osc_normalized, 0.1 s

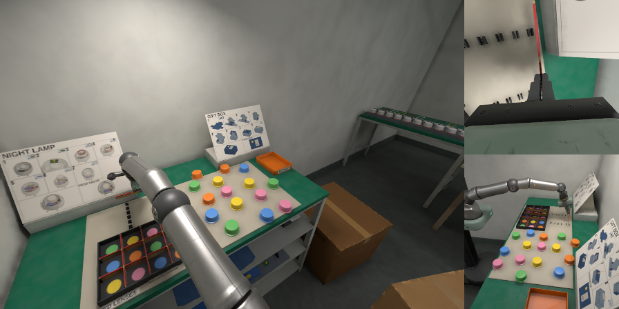R 840 122 88, 36 -1 -93, 93 -7 36, 2. Base. Camera 10 103 708, 73 -45 -52, -52 -85 0

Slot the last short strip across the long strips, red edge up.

[-0.081, -0.030, 0.008, 0.034, 0.010, -0.098, 1.00, 0.000, 0.000, 0.000]
